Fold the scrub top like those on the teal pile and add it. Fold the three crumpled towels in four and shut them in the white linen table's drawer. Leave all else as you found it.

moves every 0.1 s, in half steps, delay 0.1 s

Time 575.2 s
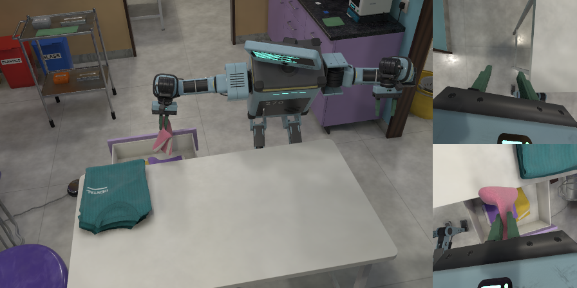C541 R426800631483596478404479483011e429793704 L676785624499593462400500502055e719779691

R447522538504502504500e506500547
R452534524504502504500e507494543
R457550511
R458560503502500502500
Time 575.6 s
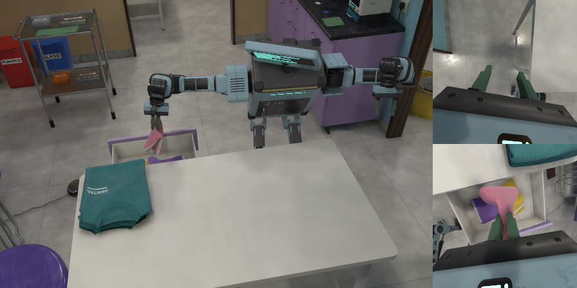C541 R413807638480596481404477484011e430793713 L677785624499593462400500502055e719779691

R458560501
R458560503500500502500
R462560501500500504500
R474564500
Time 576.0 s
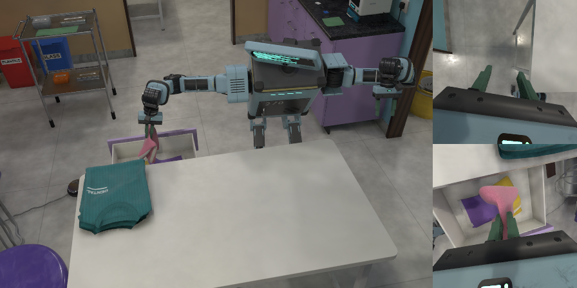C541 R404820638480596482404477484011e431795718 L676785624499593462400500502055e719779691

R484564499500500504500
R492554501
R496540502500500502500
R498522500
